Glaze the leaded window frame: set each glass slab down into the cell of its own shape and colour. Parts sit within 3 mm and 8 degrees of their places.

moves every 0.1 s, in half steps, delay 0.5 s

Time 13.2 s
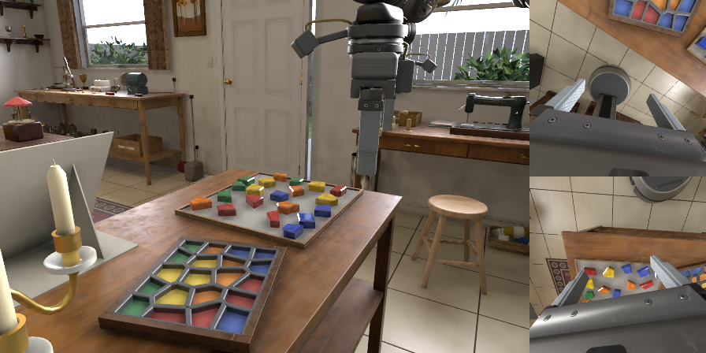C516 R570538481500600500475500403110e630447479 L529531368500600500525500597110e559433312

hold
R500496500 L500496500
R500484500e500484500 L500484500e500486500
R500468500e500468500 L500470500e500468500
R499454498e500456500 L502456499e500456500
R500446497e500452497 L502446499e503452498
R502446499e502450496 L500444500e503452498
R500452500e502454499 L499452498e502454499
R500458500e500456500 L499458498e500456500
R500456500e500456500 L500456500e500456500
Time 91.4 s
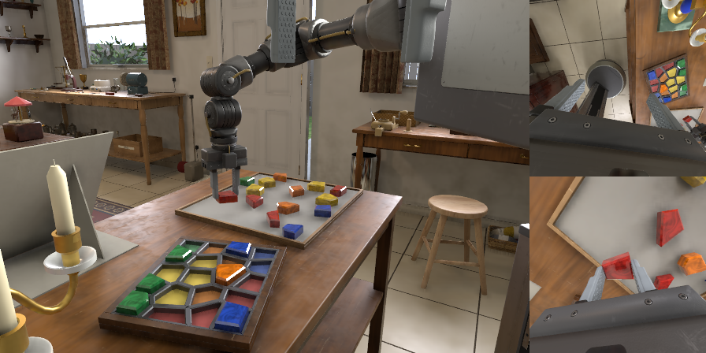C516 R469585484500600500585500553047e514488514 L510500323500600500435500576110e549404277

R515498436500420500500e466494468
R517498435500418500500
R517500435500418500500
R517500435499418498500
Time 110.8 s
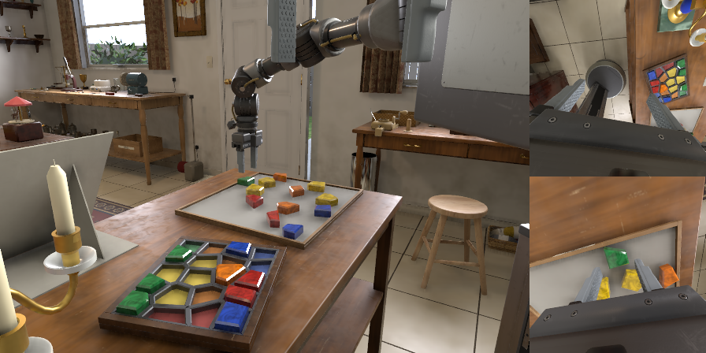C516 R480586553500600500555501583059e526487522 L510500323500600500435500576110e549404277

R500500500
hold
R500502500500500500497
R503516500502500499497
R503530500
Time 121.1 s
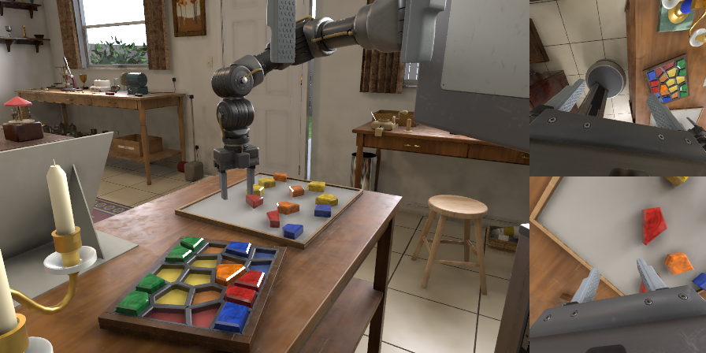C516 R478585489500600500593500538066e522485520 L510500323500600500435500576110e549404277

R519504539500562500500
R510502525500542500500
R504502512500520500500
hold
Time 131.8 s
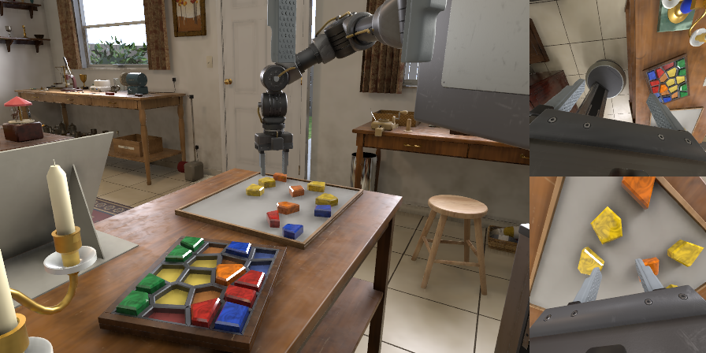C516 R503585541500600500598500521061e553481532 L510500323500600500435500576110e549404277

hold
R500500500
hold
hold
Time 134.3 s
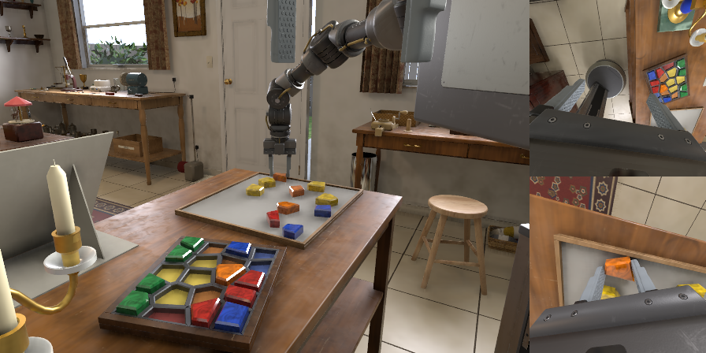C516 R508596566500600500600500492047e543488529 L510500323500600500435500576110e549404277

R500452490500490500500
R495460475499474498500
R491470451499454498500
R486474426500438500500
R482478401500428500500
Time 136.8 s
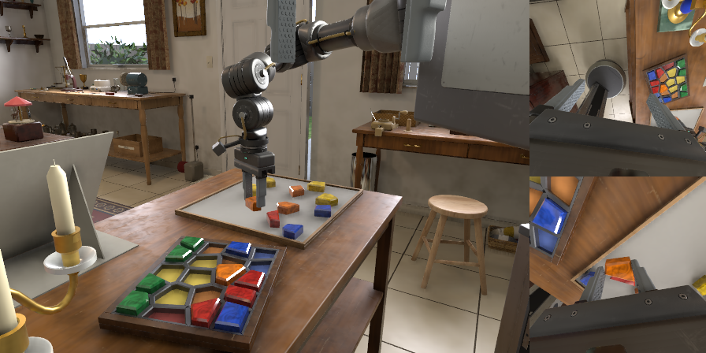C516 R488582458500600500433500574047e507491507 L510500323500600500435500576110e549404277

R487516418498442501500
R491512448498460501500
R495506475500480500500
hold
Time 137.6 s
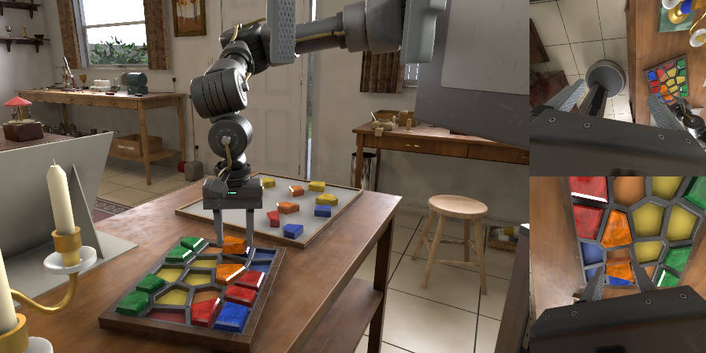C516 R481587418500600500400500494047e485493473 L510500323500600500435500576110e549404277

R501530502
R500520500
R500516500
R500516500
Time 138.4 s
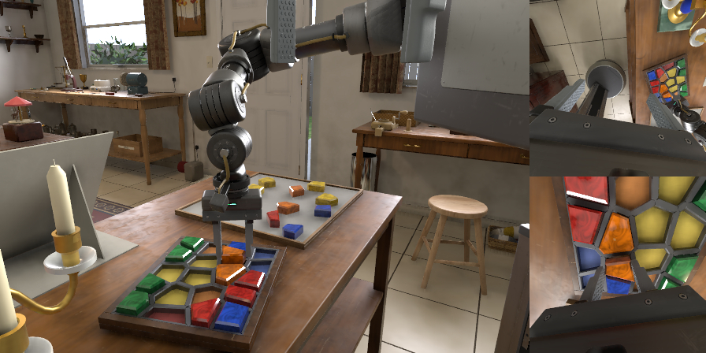C516 R480592417500600500400500493047e485496472 L510500323500600500435500576110e549404277

hold
R501502502500500500513
hold
hold
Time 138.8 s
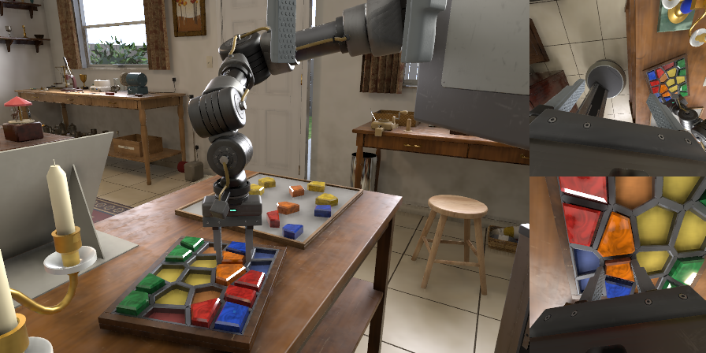C516 R480595417500600500400500493047e485498471 L510500323500600500435500576110e549404277

hold
R500498500
R500490500
R500478500
R500464500
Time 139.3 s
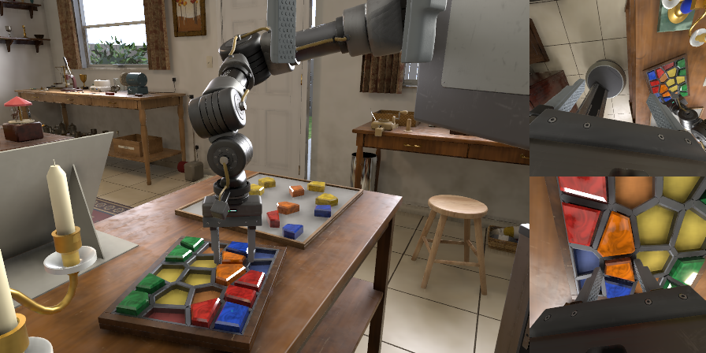C516 R480595418500600500400500493060e485498471 L510500323500600500435500576110e549404277

R501458502500502500500
R506466513500510500500
R511476530500522500500
R522484556500534500500
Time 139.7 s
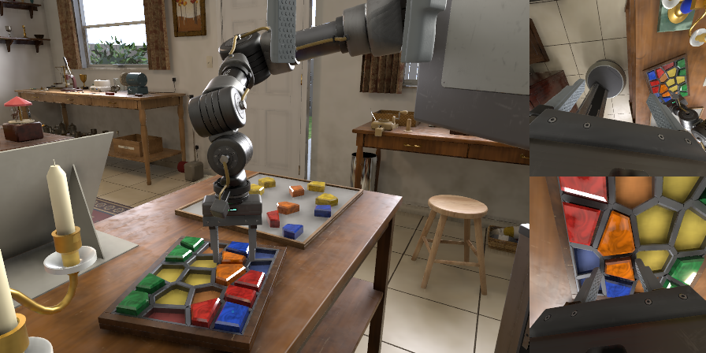C516 R480594418500600500400500493060e485498472 L510500323500600500435500576110e549404277

R532488577500540500500
R538492598500544500500
R543496607500546500500
R546498614500546500500e576486606
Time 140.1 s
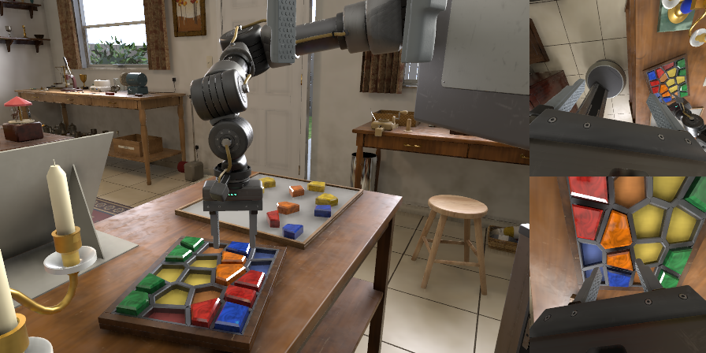C516 R481587419500600500400500497060e485494474 L510500323500600500435500576110e549404277

R546500614500546500500
R545500613500546500500
R546502614502546499500
R543502614500544500500
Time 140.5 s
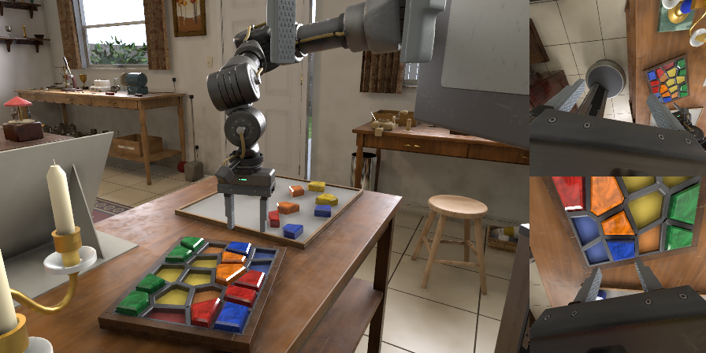C516 R487584436499600500403499525060e492492488 L510500323500600500435500576110e549404277

R545504616500546500500
R544504611500546500500
R541506601500544500500
R534506583502538499500
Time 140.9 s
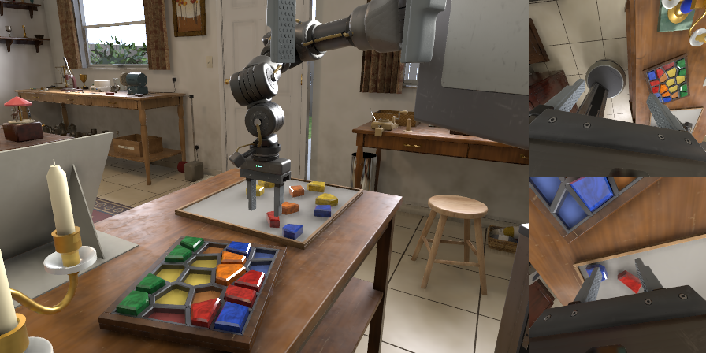C516 R497584461499600500419499558060e514489514 L510500323500600500435500576110e549404277

R523504561502530499500
R512502534500518500500
hold
hold
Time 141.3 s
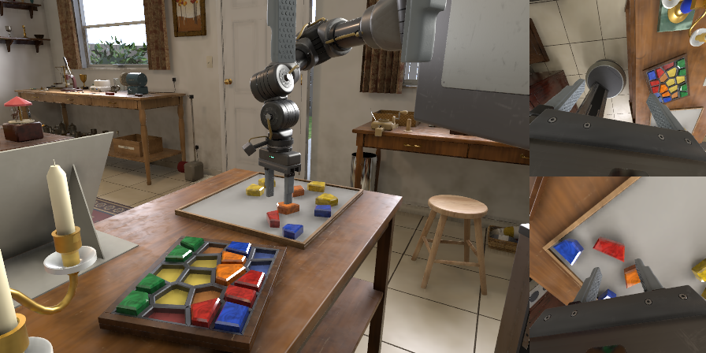C516 R506585484499600500442500581060e537486527 L510500323500600500435500576110e549404277

hold
hold
hold
R499500498
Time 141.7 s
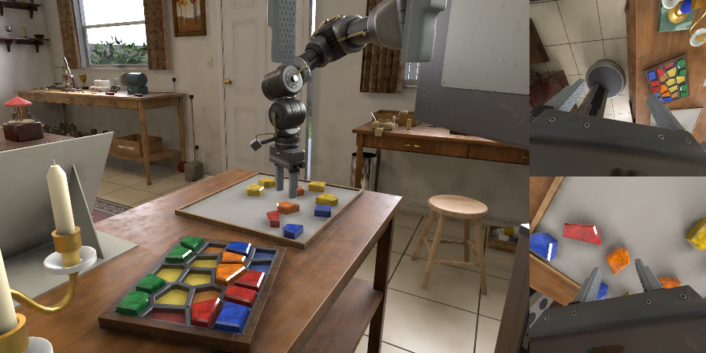C516 R510586492500600500454500589060e545484530 L510500323500600500435500576110e549404277

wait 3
R502518499
R502534499
R502540499
R500536500
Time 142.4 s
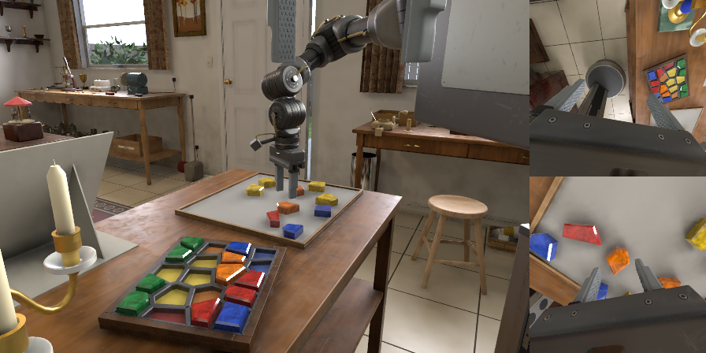C516 R509586492500600500454500589060e545484530 L510500323500600500435500576110e549404277

R500528500
R500518500
R503508500
hold
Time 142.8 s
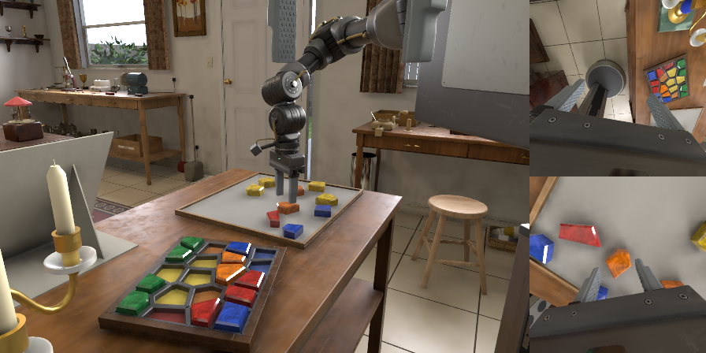C516 R509591492500600500454500589060e542485529 L510500323500600500435500576110e549404277

R500500500
hold
hold
R500500500500500500460
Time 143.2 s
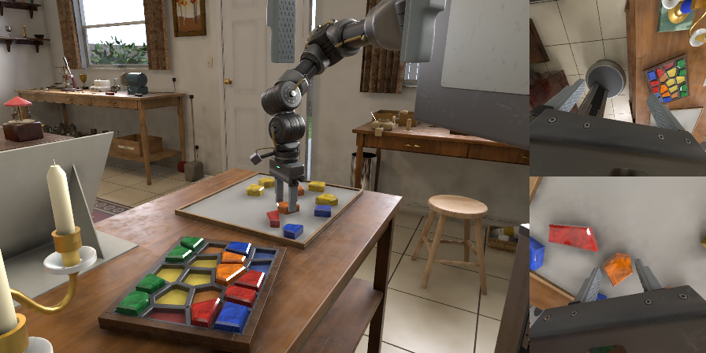C516 R510596492500600500454500589060e540487528 L510500323500600500435500576110e549404277

R500500500500500500460
R500500500500500500460
R500500500500500500460
R500500500500500500490
R500500500500500500490
R500494500500500500490
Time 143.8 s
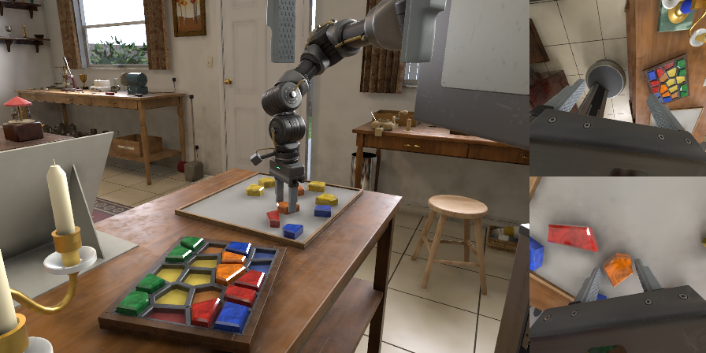C516 R509596492500600500454500589046e540487528 L510500323500600500435500576110e549404277

R500482500
R500468500
R502456499
R498454491500508500500
R491460476500522500500
R482470455499540498500
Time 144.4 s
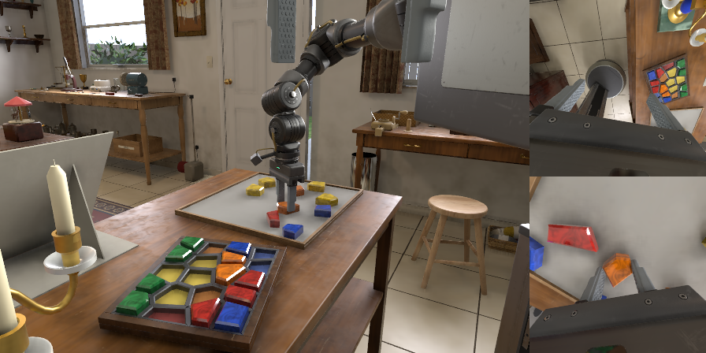C516 R509596492500600500454500589046e541487528 L510500323500600500435500576110e549404277

R472474430499554498500e435508473
R463480407502564499500e403508460
R458486390502568499500
R455494384500568500500
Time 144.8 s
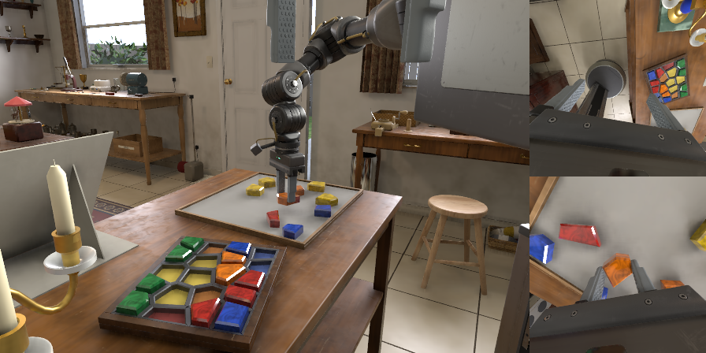C516 R509588492499600500455500589046e544485530 L510500323500600500435500576110e549404277

R456498382500568500500
R456500382500568500500
R457500383500568500500e393502399
R456500382500568500500e399490391
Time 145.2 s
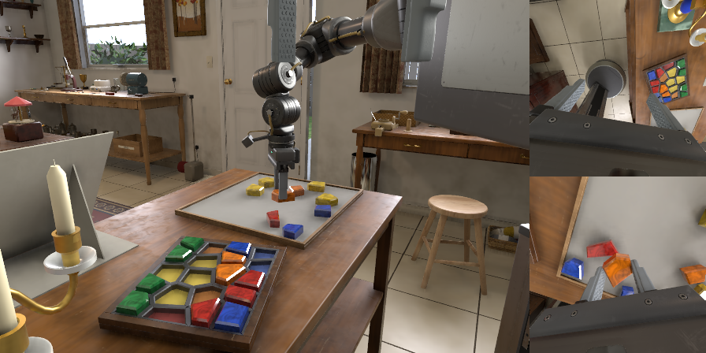C516 R504583479500600500488500599046e532486525 L510500323500600500435500576110e549404277

R453498381500568500500e412496388
R454500380500570500500e425500388
R456502382498570501500e434494381
R457504383498568501500e444492380
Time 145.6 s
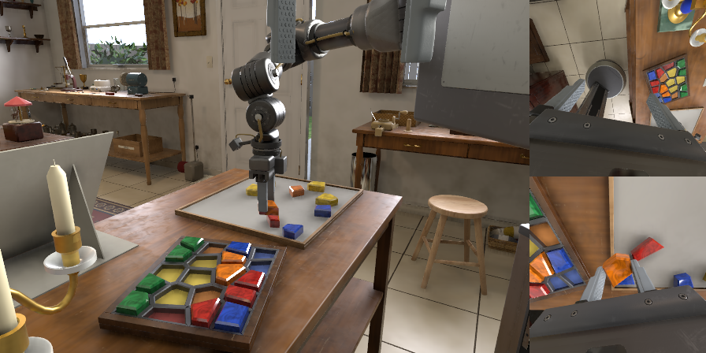C516 R495582455500600500535500594046e509490509 L510500323500600500435500576110e549404277

R454506383500568500500
R455510384500568500500
R458514387500568500500
R463516404498562501500
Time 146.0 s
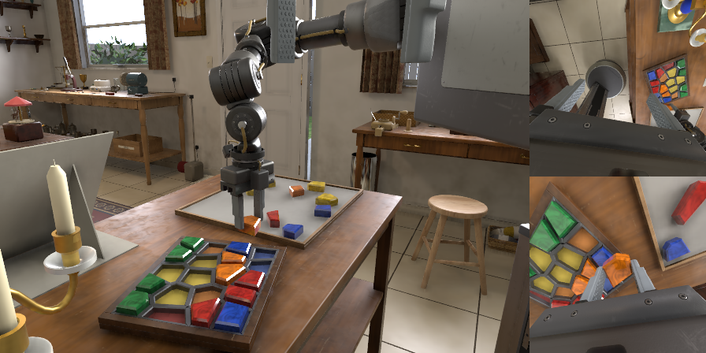C516 R485582428501600500578499563046e487488480 L510500323500600500435500576110e549404277

R472514425498552501500
R482512453500536503500
R492504478500518503500
hold
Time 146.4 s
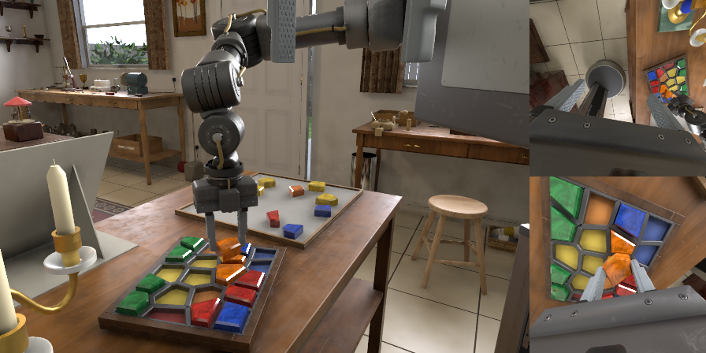C516 R477584408501600500597499526046e481490462 L510500323500600500435500576110e549404277

hold
R500500503
R498502501
R501516502500500497500
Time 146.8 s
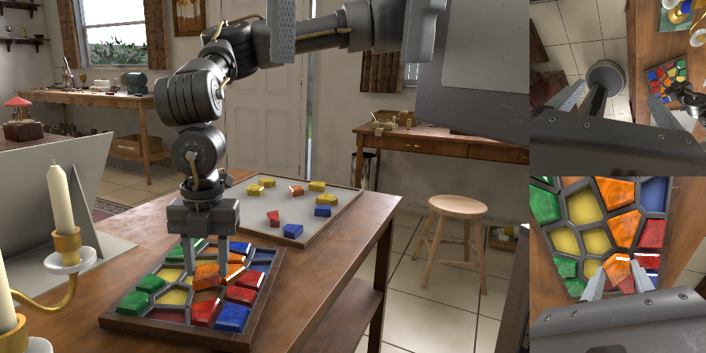C516 R471587391500600500599500489046e479494446 L510500323500600500435500576110e549404277

R501528502
R501530502
R498520501
R501516502
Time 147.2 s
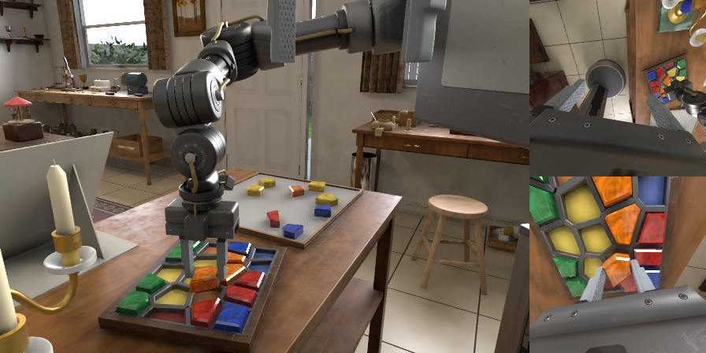C516 R470587391499600500599501487046e479495446 L510500323500600500435500576110e549404277

R500514500
R500514500
R500508500
R501504502
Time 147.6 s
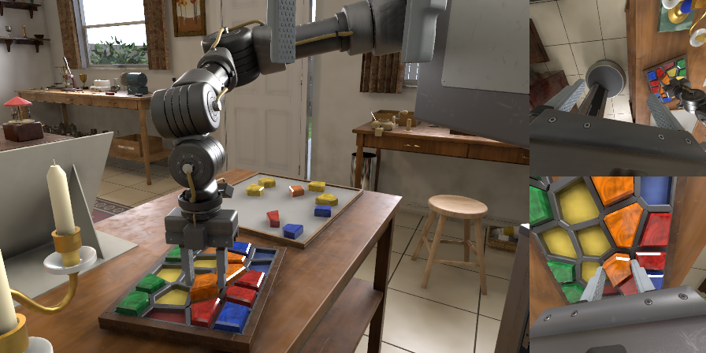C516 R471592391501600500599499487046e479498445 L510500323500600500435500576110e549404277

hold
hold
R501504502500502500510
R501504502500502500503
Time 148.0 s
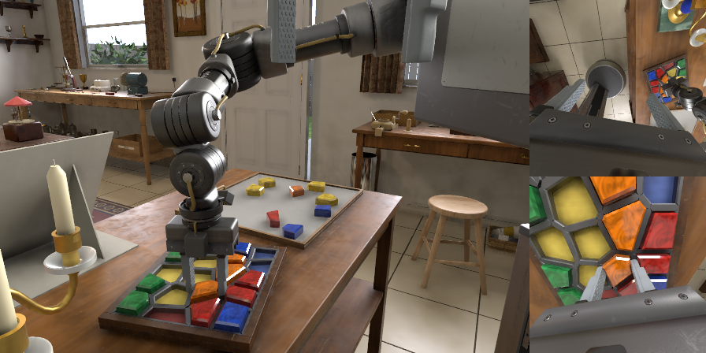C516 R470595391501600500599499487046e480500445 L510500323500600500435500576110e549404277

R501498502500500500500
R503488500e496484498
R502472499501500502500e494476499
R502460499e494472502
R503460507500504500500e496470514
R508470522500512500500e497468525
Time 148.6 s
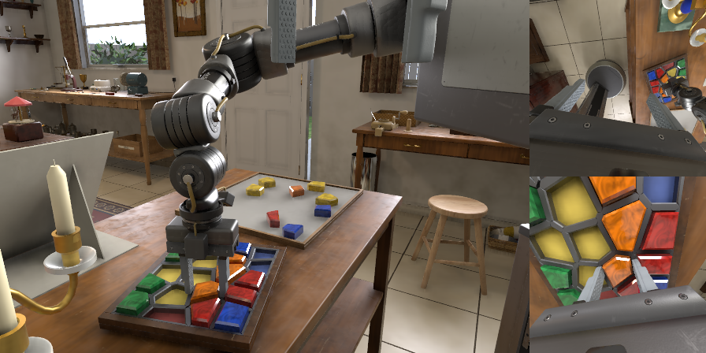C516 R470595391500600500599500486055e480500445 L510500323500600500435500576110e549404277

R518480545500522500500e500472541
R530484566500532500500e506482565
R541488585500538500500e514492587
R549492599500538500500e522498600
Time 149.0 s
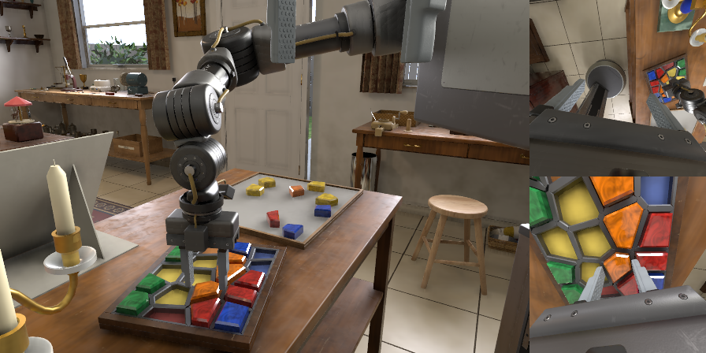C516 R471589391500600500599500486049e479495446 L510500323500600500435500576110e549404277

R556496607500538500500e530502604
R558498607499538498500e539502605
R563500606500538497500
R563500603502538499500
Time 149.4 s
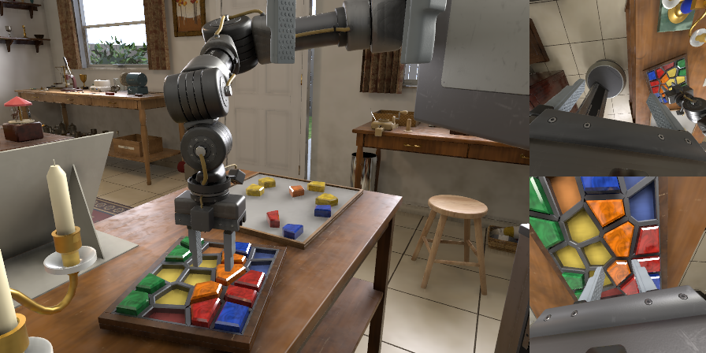C516 R475585401500600500595500469049e480491458 L510500323500600500435500576110e549404277

R566502604500538500500
R567500602500538500500
R571500600500538500500
R574502597502538499500
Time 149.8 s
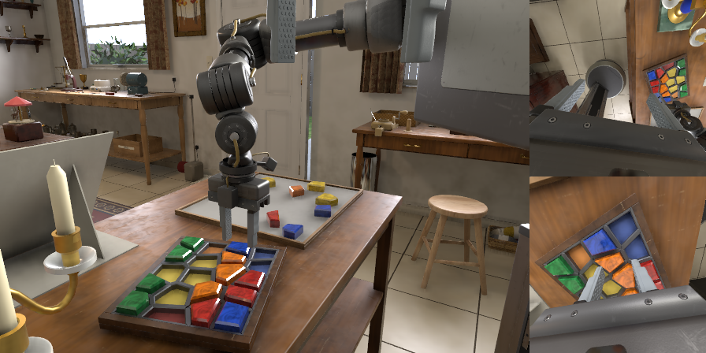C516 R485584420499600500585501447049e485491475 L510500323500600500435500576110e549404277

R575502596502538499500
R577500595500538500500
R579502591500538500500
R580504590500538500500
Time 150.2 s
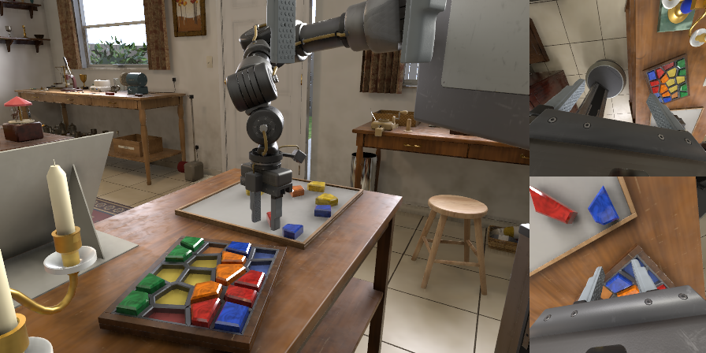C516 R498584441500600500568500427049e497491496 L510500323500600500435500576110e549404277

R580504587500538500500
R581504584500538500500
R573504572500536500500
R558506556500530500500
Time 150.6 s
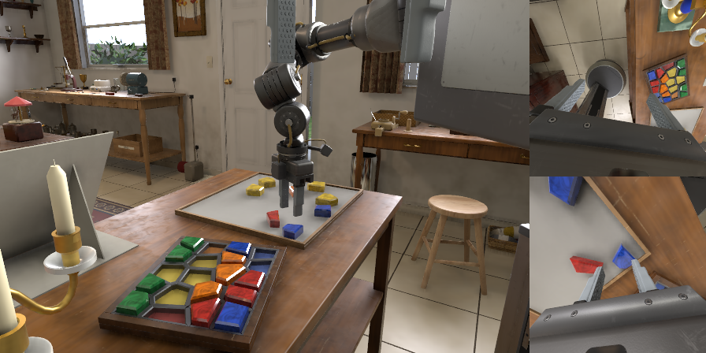C516 R513585460500600500546500411049e517490515 L510500323500600500435500576110e549404277

R537504537500520500500
R515502516
hold
hold
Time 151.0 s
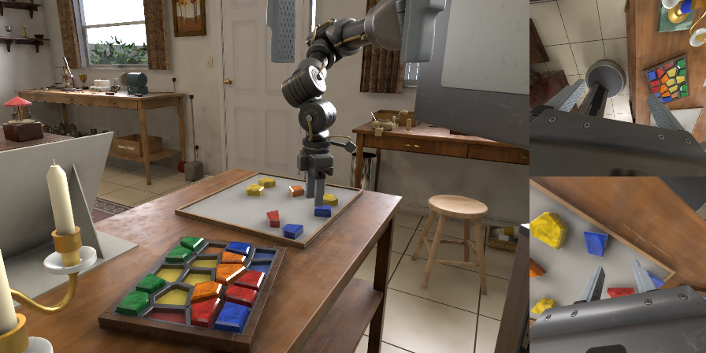C516 R531586480500600500517500402049e550484531 L510500323500600500435500576110e549404277

R500516500499502498507
R501532502
R501540502
R498536501
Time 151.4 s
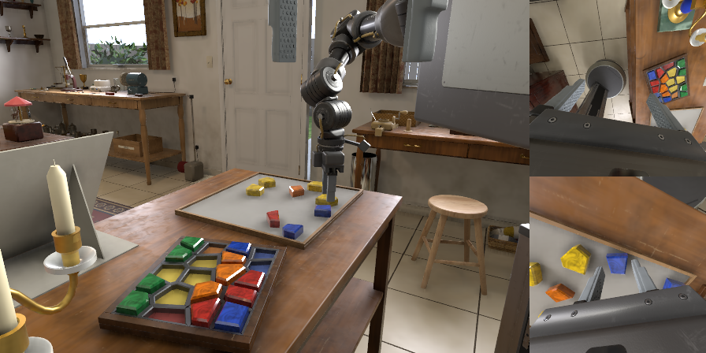C516 R538586486500600500505500400049e558481533 L510500323500600500435500576110e549404277

R500528500
R502518499
R502508499
R500502500
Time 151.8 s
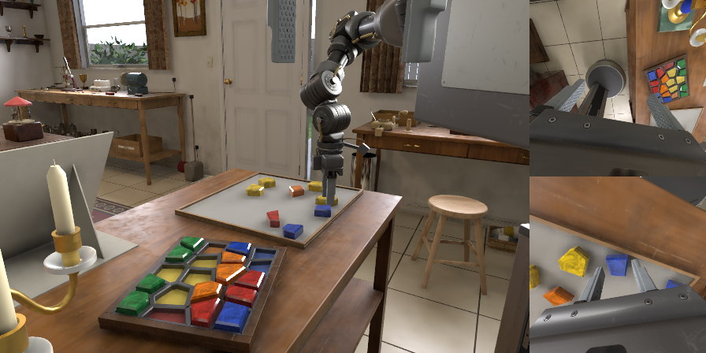C516 R538590486500600500505500400056e555482532 L510500323500600500435500576110e549404277

hold
hold
R500500500500500500460
R500500500500500500460
